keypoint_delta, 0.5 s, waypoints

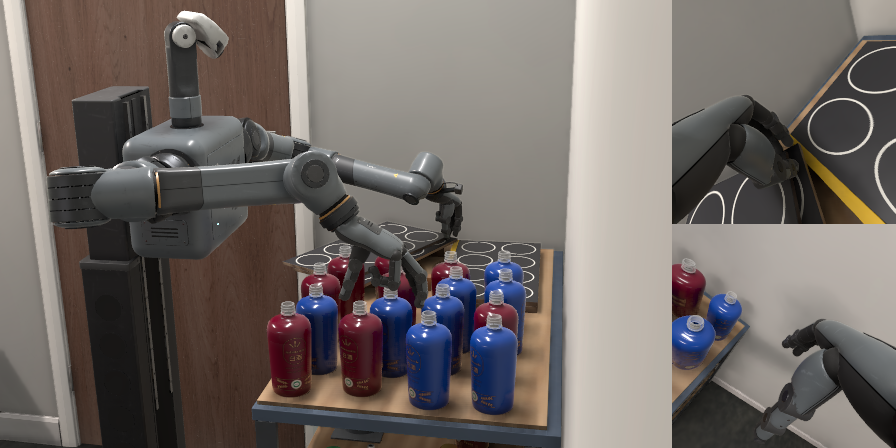R 57 527 1338, 0 100 0, 98 0 -21, 96, tips 17 -13 122, 29 106 123, 6 107 125, -13 40 67. L 278 733 2291, 0 100 1, -52 1 -85, 18, tips 18 -30 123, 25 -64 124, 6 -65 125, -13 -40 67. Base. Camera 803, -1 29 96, 100 3 0

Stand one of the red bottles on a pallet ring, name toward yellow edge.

Rt500500500i500500500m500500500r500500500 L494501500498500497502500504t498502500i500500500m500502499r500500500 B500500500
